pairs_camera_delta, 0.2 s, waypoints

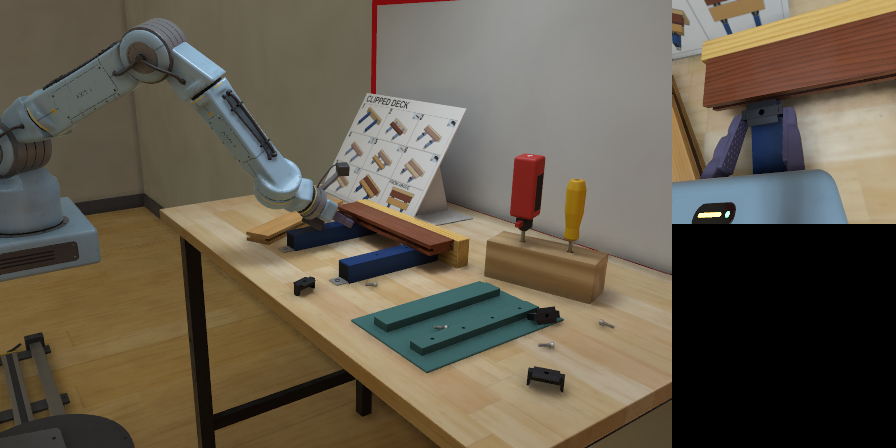R 22 -5 1283, 70 38 60, 54 25 -80, 43. Base. Camera 431, 0 -95 -31

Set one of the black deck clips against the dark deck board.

position x=+6 y=-1 z=+5 rotation rx=-0.1 ry=+0.0 rz=+0.1 grip=-9
